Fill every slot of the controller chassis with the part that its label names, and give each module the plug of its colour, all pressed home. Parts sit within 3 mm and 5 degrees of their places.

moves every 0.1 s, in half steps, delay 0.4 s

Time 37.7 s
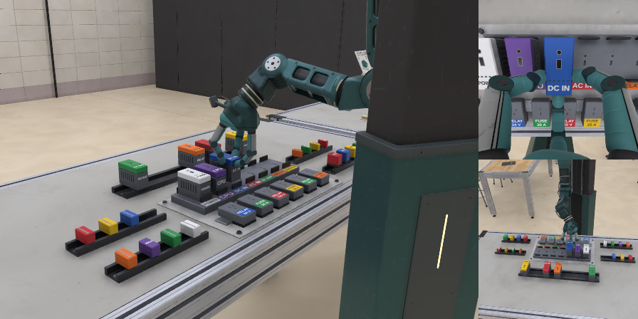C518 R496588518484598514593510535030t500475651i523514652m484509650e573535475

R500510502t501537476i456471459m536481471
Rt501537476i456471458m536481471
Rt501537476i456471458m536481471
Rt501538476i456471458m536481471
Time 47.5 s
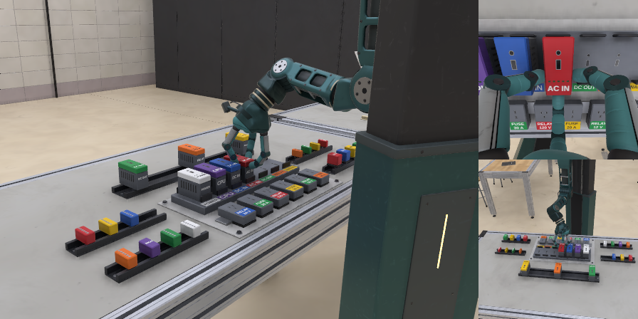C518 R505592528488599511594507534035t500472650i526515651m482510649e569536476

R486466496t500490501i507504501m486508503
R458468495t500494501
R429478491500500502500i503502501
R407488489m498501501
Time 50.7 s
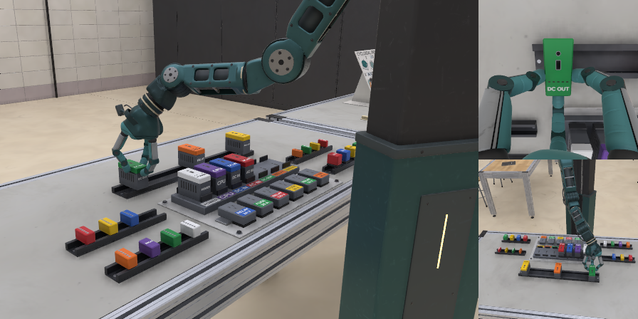C518 R438594518484598513593510535031t500474652i523513652m483510650e524525495

R500478500t500530483i462477471m530483478
R506452503t500528485i464478475m528485481
R523428509t500530484i462477472m530483479
R549418514t500528485i464478474m528485481
R576426519t500532482i461476470m532482477
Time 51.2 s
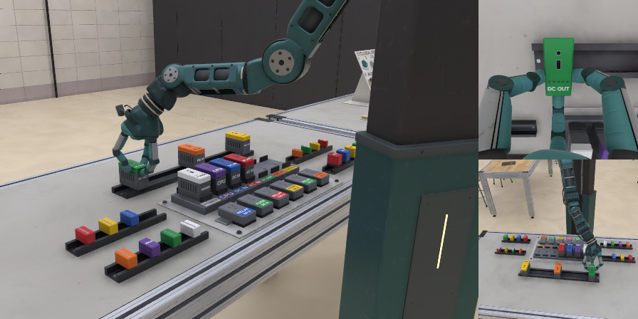C518 R438594518484598513593510535031t500474651i523513652m483510650e524525495

R596446526t500535479i457474464m535480472
R607468529t500538475i455472459m538478467
R611482531502500500500i455472458
R611494529i455472458
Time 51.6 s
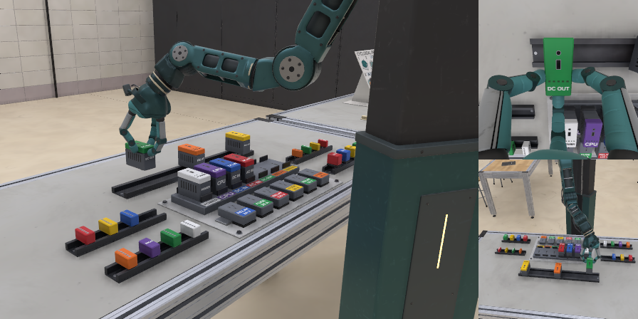C518 R447578520484598513593511535031t500474652i523513652m483510650e534529494

R613498530i455472459m538479468
R613500530i455472459m538479468
R613500532i455472458m538479468
R611500531i455472458m538479468
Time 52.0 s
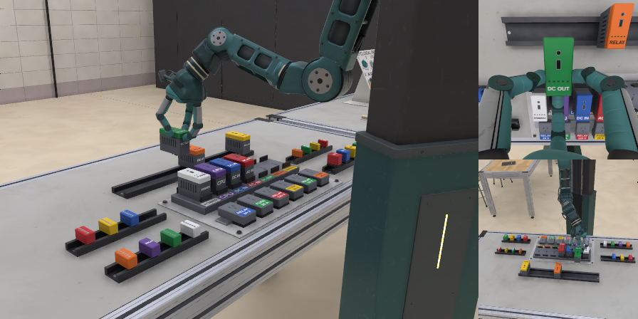C518 R469573527483598514593511535031t500474651i523513652m484510650e550534491

R611500529i455472458m538479468
R603502528502500498500i455472458m538479468
R592508525i455472458m538479468
R564534518i455471458m538479469
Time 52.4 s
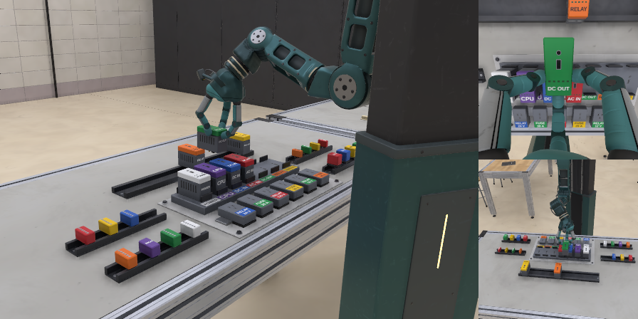C518 R490573532483598514593511535031t500474651i523513652m484509650e560536486

R537562510i455471458m538480469
R515568506i455471458m537480469
R506554503502500500500t501538475i455471458m537480469
R502530500t501538475i455471457m537480469
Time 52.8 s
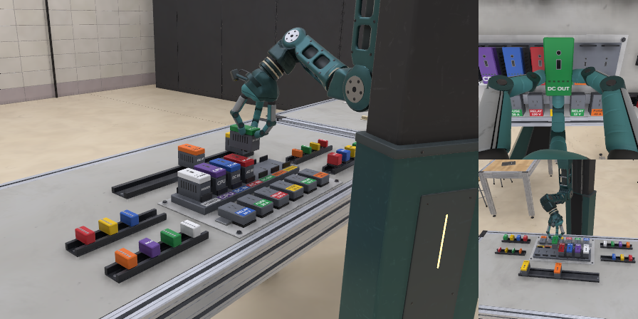C518 R511576538483597515593511535031t500474651i523513652m484509650e566536478

Rt501538475i455471457m537480469
Rt501538475i455471457m537480470
Rt501538475i455471457m537480470
R498500500t501538475i455471457m537480470
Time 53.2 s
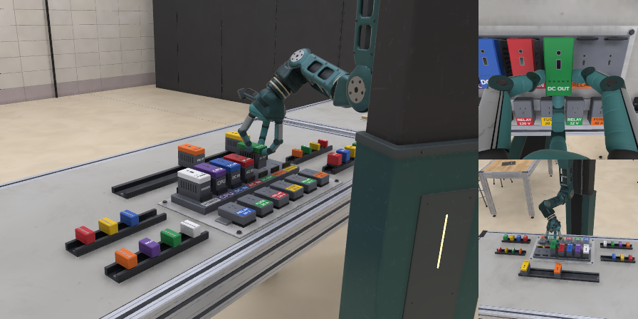C518 R513587539483597515593510535031t500474651i523513652m484510650e567536476

R498512500498500498500t501538475i455471457m537480471
R498522502495500495500t501538475i455471457m537480471
R498522502495500495500t501538475i455471456m537480471
R500516502498500496500t501538475i455471456m537480471
R500512500t501538475i456471458m537481471
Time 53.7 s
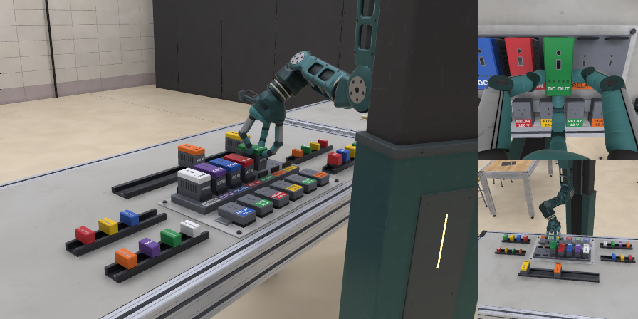C518 R514587538483597515593510535031t500474651i523513652m484510650e567536476

Rt501538475i456471459m537481471
Rt501538475i456471458m536481471
R500510502t501538475i456471458m536481471
R500512502496500498500t501538475i456471458m536481472
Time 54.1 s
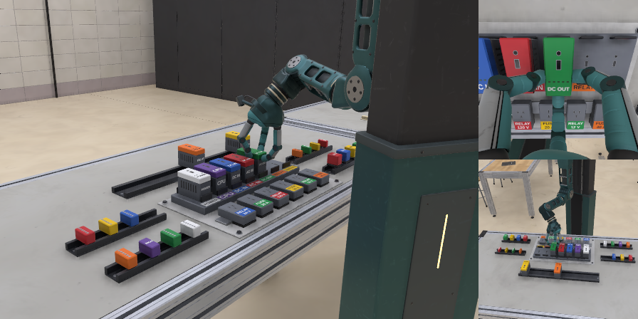C518 R513591539486598513593509535031t500474651i523513652m483510650e566536478

R498516502495500495500t501538475i456471458m536481472
R498524504493500493500t501538475i456471458m536481472
R498528504t501538475i456471458m536481472
R498532504t500537477i455474461m539477463
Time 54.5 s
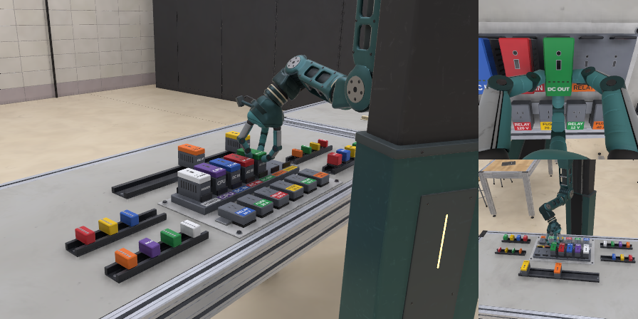C518 R513591539486598513593508535031t500475651i523513652m483510650e566536478

hold
R495522505
Ri455474462m537479466
hold
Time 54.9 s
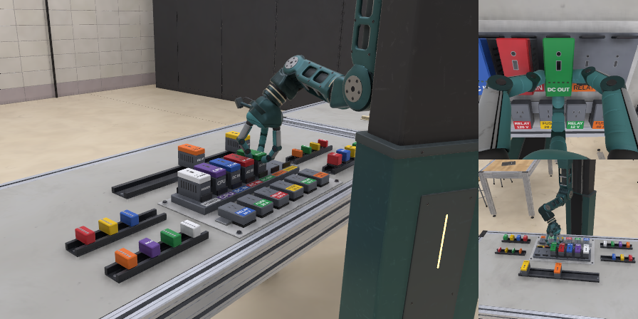C518 R513592539488599511593507535031t500475650i523513651m483510650e565536480

Rt500529485i463479475m530483477
R496512503t500510496i485492494m512493494
R498506502t500499500i500500501m500500501
R498504502t500499500m499500500
R498502502t500499500i501500500m499500500
R498500500t500499500
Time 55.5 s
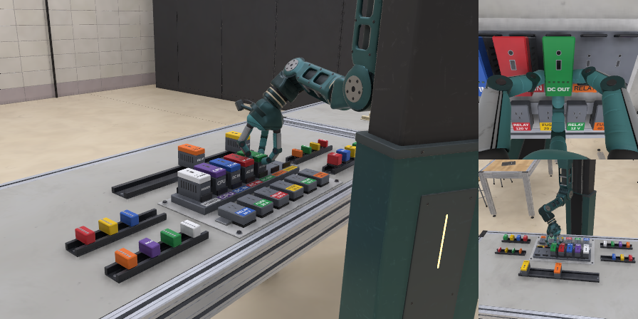C518 R514593538488599511593507535030t500474651i523513651m485509649e565536480

Rt500499500m500500499
R500498500t500499500
R500496500
R500492498t500499500i499499499
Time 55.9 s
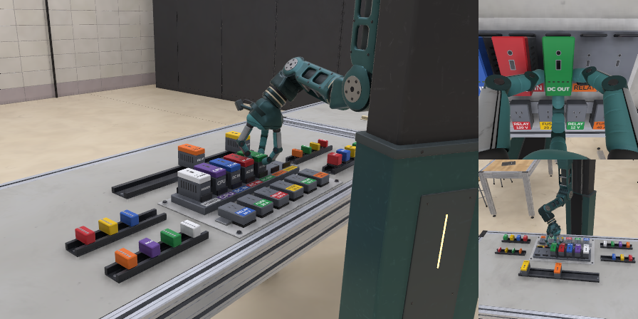C518 R514593539489599510593507535035t500472651i525515652m483510650e565536480

R500484498t500497500i501500499m499501500
R498470500t500491501i506504500m488507502
R489458505t500491501i507504500m487507503
R462458518502500502500t500495501m489506502
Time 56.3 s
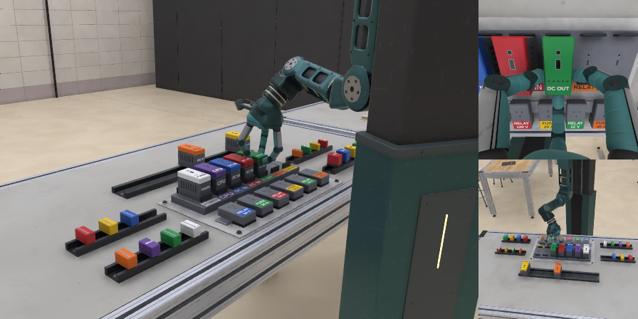C518 R514592539489599510593507535036t500471651i526515652m482510649e565536480

R432466530i502501501m494503502
R411480540502500502500
R402492545502500504500t500502501i499499501m501500501
R398500546502500504500t500503500i495497499m505497499
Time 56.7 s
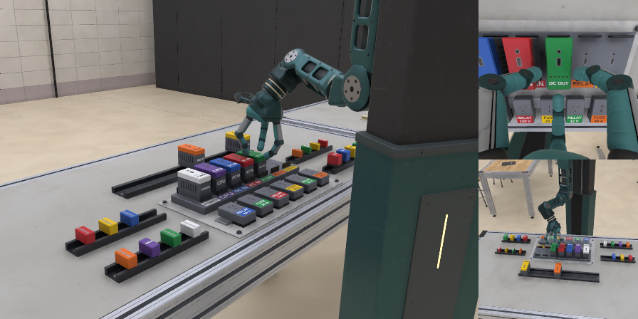C518 R513587539489599510593507535051t500464652i530517652m474515651e565536480

R398504544502500504500t500514496i482490493m518489493
R402510543503500504500t500503499i496497499m504498499
R411518540t500498501i504502502m495503502
R434524530502500504500
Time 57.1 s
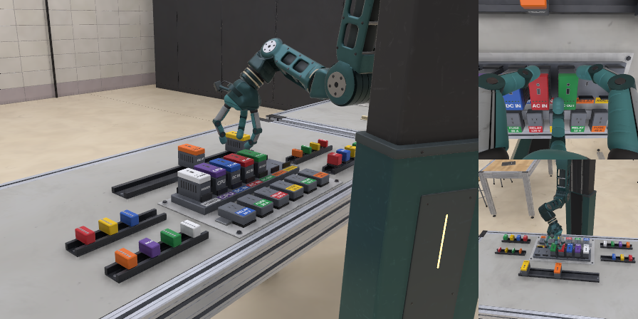C518 R493582547487599511593508535056t500463652i532518653m469518653e554534496

R459528519
R485520508i502501500m498501500
hold
hold
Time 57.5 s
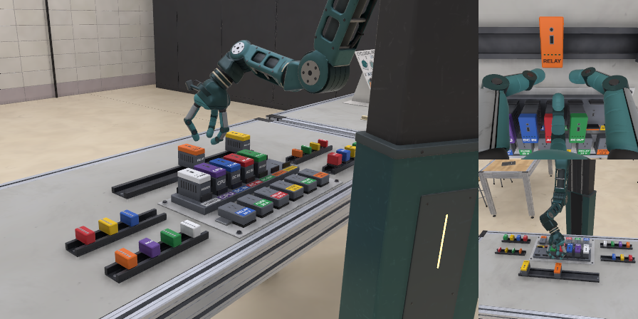C518 R474584556486598513593509535046t500467652i527515652m474515652e542529507

hold
R500516498502502500500
R500530496t500502500i498499500m502499500
R502532496t500508500i493496500m507496500
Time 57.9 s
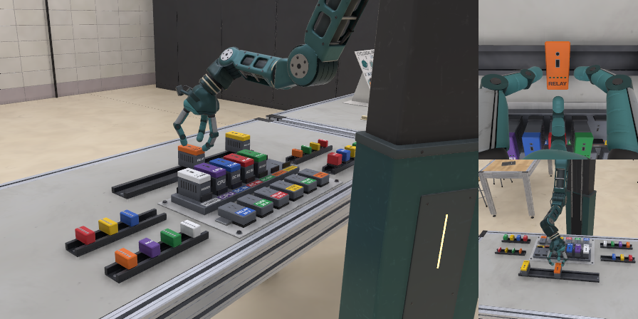C518 R470588558484598513593510535051t500466652i529517652m471517652e540528508

R502524498t500512500i490494500m510494500
R502516500t500505499i494496498m506496498
R500510500t500516492i478488488m520488489
Rt500529482i462478472m534481474
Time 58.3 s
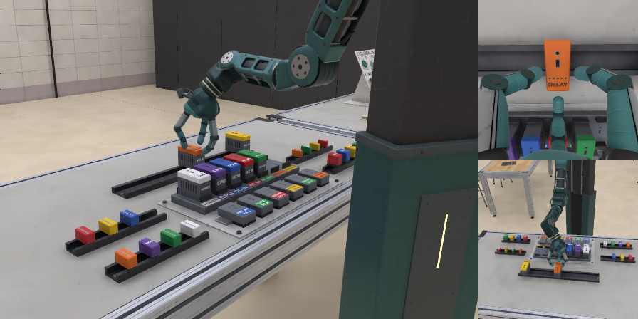C518 R470591557485598514593510534049t500467652i529517652m471517652e541528507

Rt500537476i456475462m538478466
Ri457475463m536479469
Rt500535478i457475464m535480471
hold
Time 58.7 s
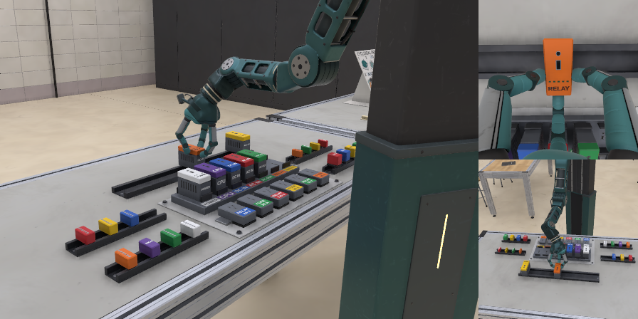C518 R471594557484598514593510534034t500473652i524514652m481511650e540528508

hold
R502480500
R506454501
R516424500
R533410494
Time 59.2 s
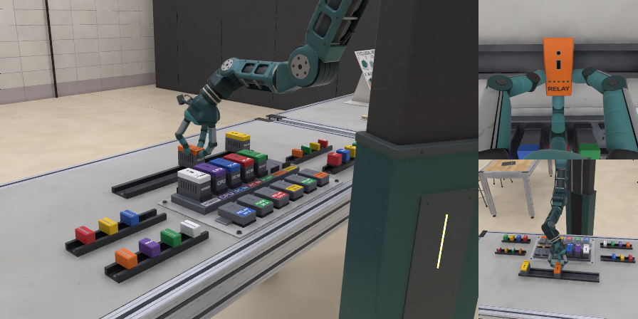C518 R471594557484598514593510534031t500475651i523513651m484510649e540528507

R559416491
R582432488
R596452485500498500500
R605468482i457474463
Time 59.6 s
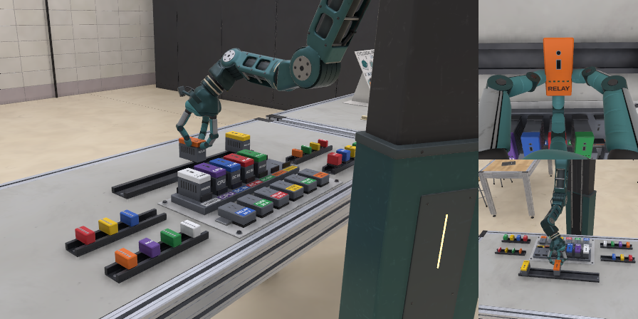C518 R472586557484598514593510534031t500475651i523513651m484510648e542529506

R609484483i457474464
R609496483502500500500i457474463m534481472
R607514483i457474463
R601532484i457474463
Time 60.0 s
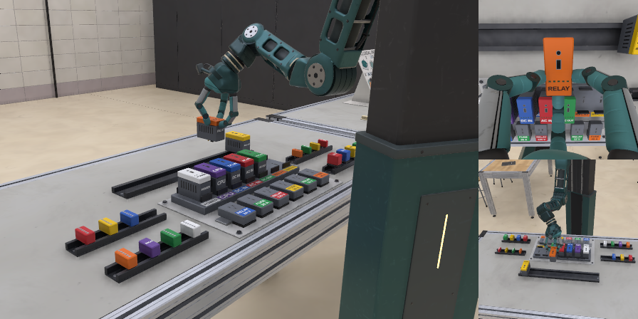C518 R487571554484598514593510535031t500475651i523513651m484510648e551533501

R578556487i458474463
R553574492i458473463m534481472
R529572495i458473463m534481472
R510554497i458473463m534481472
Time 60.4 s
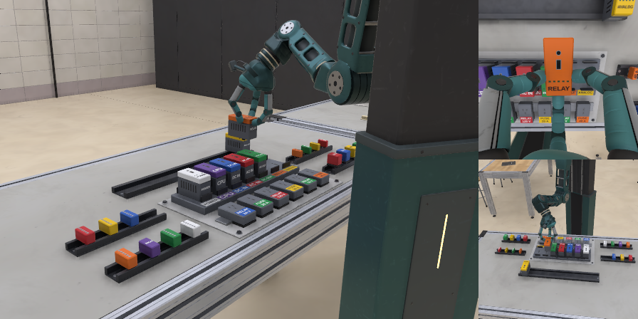C518 R512571550483597515593511535031t500475651i523513651m484510648e562536488

R502528500i458473463m534481472
Ri458473463m534481472
R500500500i458473463
Ri458473463
